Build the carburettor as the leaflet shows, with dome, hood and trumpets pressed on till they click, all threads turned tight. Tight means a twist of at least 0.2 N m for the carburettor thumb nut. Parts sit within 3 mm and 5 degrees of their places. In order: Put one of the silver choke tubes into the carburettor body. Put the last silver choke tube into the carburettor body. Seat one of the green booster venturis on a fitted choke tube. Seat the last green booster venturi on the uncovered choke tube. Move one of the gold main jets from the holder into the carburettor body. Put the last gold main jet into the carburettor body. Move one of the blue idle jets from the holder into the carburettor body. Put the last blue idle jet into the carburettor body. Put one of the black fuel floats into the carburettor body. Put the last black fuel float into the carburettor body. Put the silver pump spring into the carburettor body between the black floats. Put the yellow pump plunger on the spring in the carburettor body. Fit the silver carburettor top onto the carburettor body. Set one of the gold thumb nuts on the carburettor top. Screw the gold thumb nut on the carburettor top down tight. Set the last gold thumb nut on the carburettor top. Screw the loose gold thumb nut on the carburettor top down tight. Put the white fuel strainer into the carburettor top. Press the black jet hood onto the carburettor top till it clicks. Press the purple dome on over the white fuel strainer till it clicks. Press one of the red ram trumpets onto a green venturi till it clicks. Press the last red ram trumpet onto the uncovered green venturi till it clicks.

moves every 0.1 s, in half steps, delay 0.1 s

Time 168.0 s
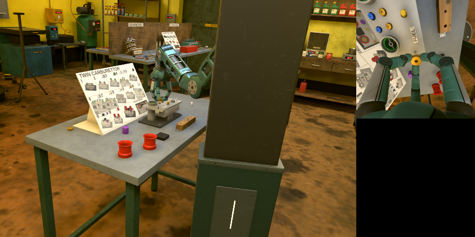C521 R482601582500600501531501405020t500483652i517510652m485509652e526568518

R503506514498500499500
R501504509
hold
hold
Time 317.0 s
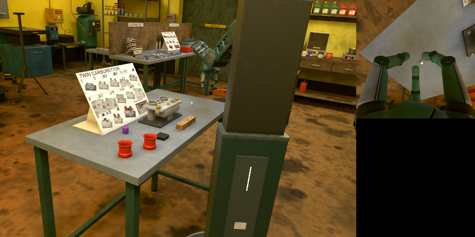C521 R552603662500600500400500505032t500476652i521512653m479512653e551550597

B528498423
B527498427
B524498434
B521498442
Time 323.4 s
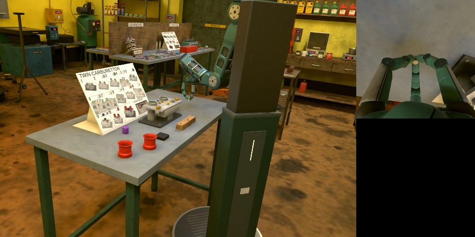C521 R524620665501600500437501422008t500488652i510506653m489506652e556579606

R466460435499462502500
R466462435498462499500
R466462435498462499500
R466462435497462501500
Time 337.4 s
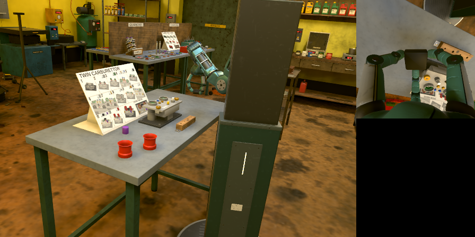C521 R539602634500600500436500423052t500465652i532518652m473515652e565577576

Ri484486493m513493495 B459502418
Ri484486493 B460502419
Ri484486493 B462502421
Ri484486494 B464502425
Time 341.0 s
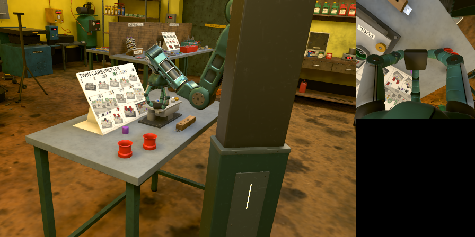C521 R481602556501600500473500404052t500465652i532518652m473515652e527577515

R501500503i485484494 B496500528
Ri485484494 B498500518
R501500503i485484494 B499500508
Rt501515495i485484493
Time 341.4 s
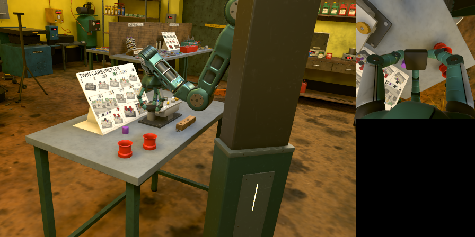C521 R476602549501600500480500402052t500465652i532518652m473515652e526577512

Rt501515495i485484493
Rt501514496i485484494m510495497
Rt501514496i486484494
Rt501514496i486484494
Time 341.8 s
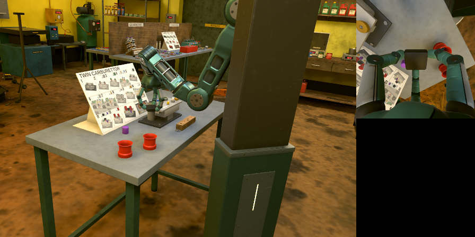C521 R476602550501600500480500402052t500465652i532518652m473515652e526577512

R500500500t501514496i485484494
Rt501514496i485484494
Rt501514496i486484494
Ri486484494
Rt501514495i485484493
R501500509500502500500i485483493
R502500529500506500500t501514496i486484494
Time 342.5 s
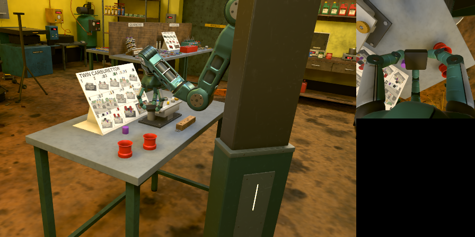C521 R476602550501600500480500402052t500465652i532518652m473516652e526577513

R502500552500514500500t501514496i486484494
R502502575500524500500t501514496i486484494
R504502589500532500500t501514496i485483494
R504502595500538500500t501514496i485483494
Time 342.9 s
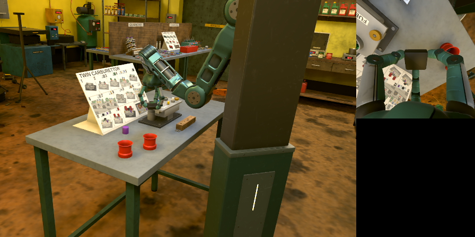C521 R477602562501600500467500405052t500465652i532518652m473516652e521575520

R504500593502540501500t501514496i486484494
R504500593502540501500t501514496i486484494
R506500596502540501500i485483493
R506500600502540501500i485483493
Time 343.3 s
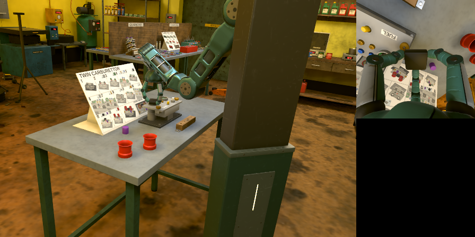C521 R478602582500600500442500419052t500465652i532518652m473516652e515568532

R506502600502538501500i485483493
R504502599501538498500t501514496i486484494
R503504591501534498500t501514496i486484494
R503512567502526501500t501515496i486484494
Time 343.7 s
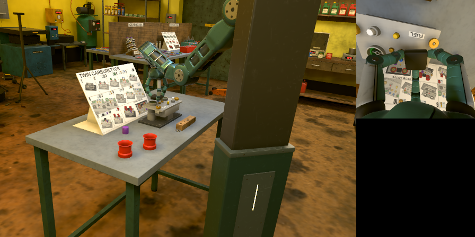C521 R479603600501600500424500435052t500465652i532518652m473516652e511559544

R503518539502516501500i485483493
R503512516t501514496i486484494
R501502503t501514496i486484494
Ri486484494
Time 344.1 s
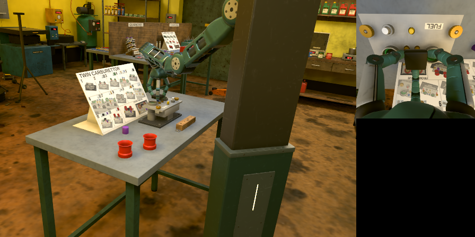C521 R479605610501600500416501446052t500465652i532518652m473516652e508551552

Rt501514495i486484493m510495496
R501500503t501514495i486484493
R509500510500502500500i486484494
R512500513t501514496i486484494m510495497
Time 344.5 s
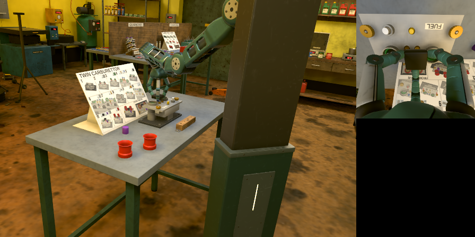C521 R480605610501600500416501446052t500465652i532518652m473515652e508551552

Rt501514496i486484494m510495497
Rt501514496i486484494m510495497
R500500500t501514496i486484494m510495497
Rt501514496i486484494
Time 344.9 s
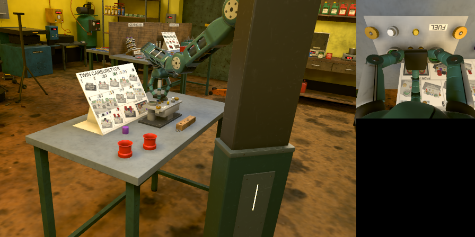C521 R481605612501600500415501447052t500465652i532518652m473516652e509551553

R500502500t501514496i486484494
R500508500t501514496i486484494
R502514501500502500500t501514496i486484494
R502518501t501514496i486484494
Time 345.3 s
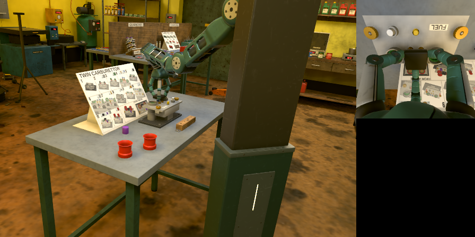C521 R481607612501600500415501447052t500465652i532518652m473516652e509551553

R499518502t501514496i486484494
R500520500t501514496i486484494
R500520500t501514496i486484494
Rt501514496i486484494
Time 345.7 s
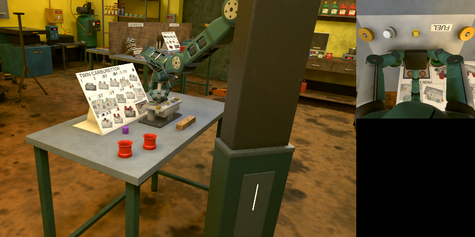C521 R481610612501600500415501447052t500465652i532518652m473516652e509551553

R501504498t501514496i486484494
Rt501514496i486484494
Rt501514496i486484494
Rt501521493i478479489m517491493
Rt501526490i472476485m523487489
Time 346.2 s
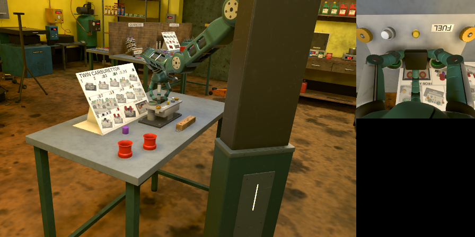C521 R481611612500600500415501447052t500465652i531518652m473516652e509551553

R500504500i471476484m524487488
R500510500t501526489i471476484m523487489
R503516499t501526490i474477486m523488489
R503522499t501524491i474477486
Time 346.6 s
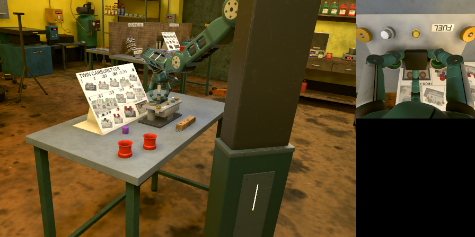C521 R481612612501600501415501447050t500466652i531518652m474515651e509550553

R503528499t501524491i474477486m523488490
R501532498i470483486m526485487
R503534499
hold
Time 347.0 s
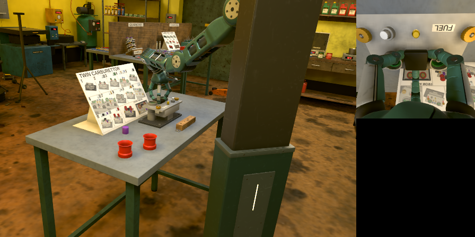C521 R481612612500600502415501448050t500466652i531518651m474515651e508550553

R503532499
hold
hold
R503518499
R503506499
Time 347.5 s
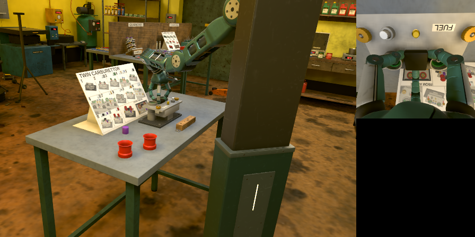C521 R481612612501600502415501448050t500466652i531518651m474515651e508549554

R503498499
R503492499
hold
hold
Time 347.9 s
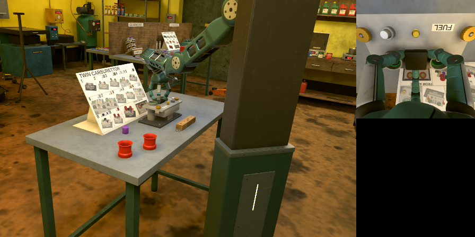C521 R481612612501600500415501447050t500466652i531518652m474515651e509551553

Rt500518494i477487491m520488491
R505496498t500506499i492495498m507496498
Rt500499500i501500500m499500500
R508498496t500499500
Rt500499500i501501500m499500500
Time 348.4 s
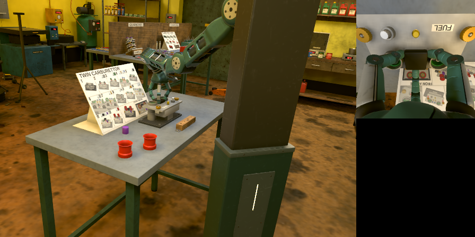C521 R481612612501600500415501447053t500464652i532518652m472516652e509551553

R505496498t500498500i502501500m499500500
R503478497t500496500i503502500m498501500
R497462490500498500500t500496499i503502500m499501499
R481460470500494500500t500498500i501501500
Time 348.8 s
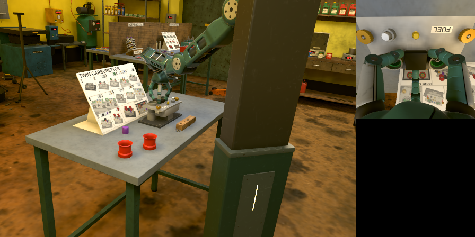C521 R482609612501600500415501447061t500460652i535520652m469518652e509552552

R465474445500490500500m497502500
R451488425500486500500m496502500
R443498411500482500500m496502501
R441508406498480499500
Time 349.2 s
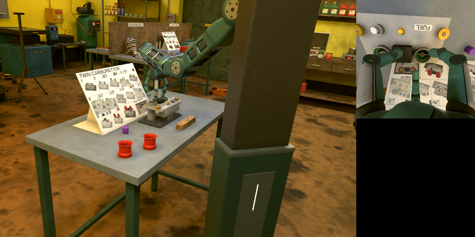C521 R475604602500600501419501442064t500459652i536521652m467519652e508556546

R443514407498480499500
R444528409500484500500
R446542414499486502500
R447552417497488501500
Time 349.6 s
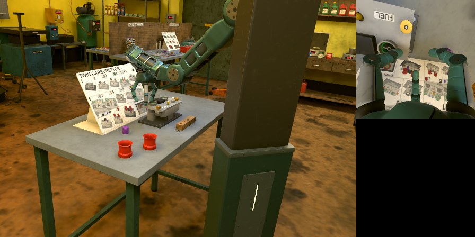C521 R463607582501600501427501432065t500459652i536521652m465520652e504560534

R449554418498488499500
R449554419500486500500
R453550425499486502500
R464540442499490502500
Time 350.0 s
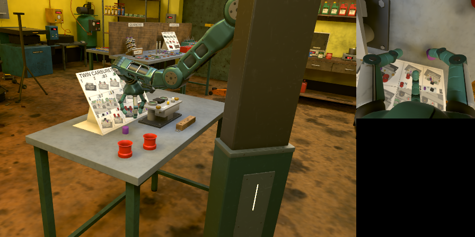C521 R452618565501600500434501425065t500459652i536521652m465520652e500561525

R475528459500494500500
R487514478500496500500
R496504494
hold
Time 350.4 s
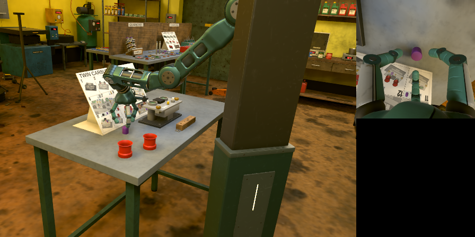C521 R446625555501600501438501421065t500459652i536521652m465520652e497560521

hold
hold
R501514498t500503500i498499500m502499500
R501528498499500502500t500505500i496498500m504498500
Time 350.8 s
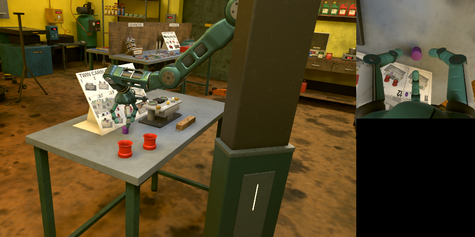C521 R446625556501600500438501421065t500459652i536521652m465520652e497560521

R499536497t500505500m504498500
R500532500t500505500i496498500m504498500
R500518500t500505500i496498500m504498500
R500506500t500505500i496498500m504498500
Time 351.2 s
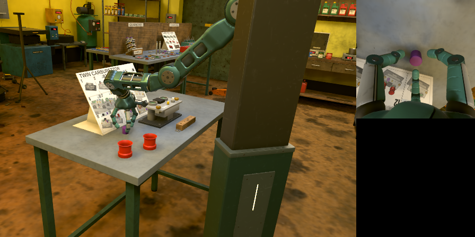C521 R446632555500600500439500421054t500466652i531518652m469518652e496559521

Rt500505500i496498500m504498500
Rt500505500i496498500m504498500
Rt500505500i497498500m504498500
Rt500505500i496498500m504498500
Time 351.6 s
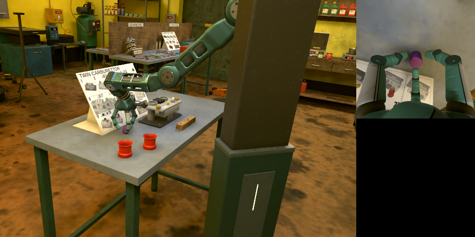C521 R446632555500600500438500421044t500471652i527516652m473516652e497559521

Rt500505500m504498500
Rt500505500i497498500m504498500
Rt500505500i497498500m504498500
Rt500505500i497498500m504498500
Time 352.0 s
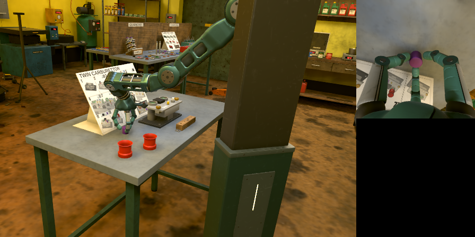C521 R446632555500600500438500421034t500478652i524514652m478513652e497559521

Rt500505500i497498500m504498500
Rt500505500i497498500m504498500
Rt500501499i499500500m502499499
Rt500512493i484491492m517490491
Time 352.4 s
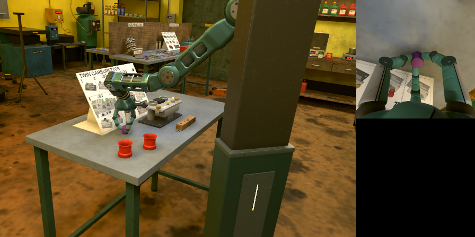C521 R446632555500600500438500421027t500482653i521512652m480511653e497559521

Rt500524485i470483480m531482479
Rt500531479i462478469m538478468
R499496502t500529481i463479471
R504480506
